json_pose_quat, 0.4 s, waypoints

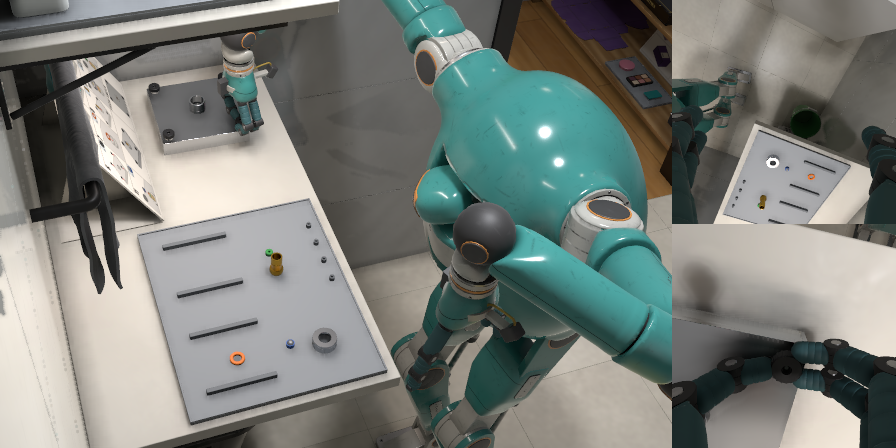R 328 -504 34, -1 0 -100, -15 99 0, 11, tips 0 -15 129, 12 14 130, -12 13 131. L 339 320 319, -1 0 -100, 96 26 -1, 126, tips 0 75 145, 12 -74 147, -12 -74 147. Base. Camera 848 885 1350, -33 -59 -74, -90 42 6
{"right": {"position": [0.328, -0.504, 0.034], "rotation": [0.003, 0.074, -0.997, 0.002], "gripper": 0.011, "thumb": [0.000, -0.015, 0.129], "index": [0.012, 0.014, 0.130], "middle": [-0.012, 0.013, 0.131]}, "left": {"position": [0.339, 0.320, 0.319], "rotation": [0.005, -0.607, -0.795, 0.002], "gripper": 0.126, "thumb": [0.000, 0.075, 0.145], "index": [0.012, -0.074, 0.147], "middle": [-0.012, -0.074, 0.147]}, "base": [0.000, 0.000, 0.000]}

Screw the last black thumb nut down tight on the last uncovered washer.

{"right": {"position": [0.326, -0.504, 0.033], "rotation": [0.003, -0.399, -0.917, 0.000], "gripper": 0.000, "thumb": [0.000, -0.008, 0.125], "index": [0.012, 0.008, 0.127], "middle": [-0.012, 0.006, 0.128]}}
